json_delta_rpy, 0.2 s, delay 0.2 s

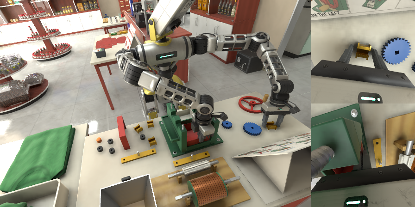R 482 44 64, 0 0 -100, 100 5 0, 2. L 472 438 17, 20 -6 -98, -27 -96 0, 56. Base. Camera 885 -193 661, -77 10 -63, 21 97 -11

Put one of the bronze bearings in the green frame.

{"right": {"grip": 0.17}, "left": {"rotation": {"roll": 0.0, "pitch": 0.0, "yaw": 0.3}, "grip": 0.02}}
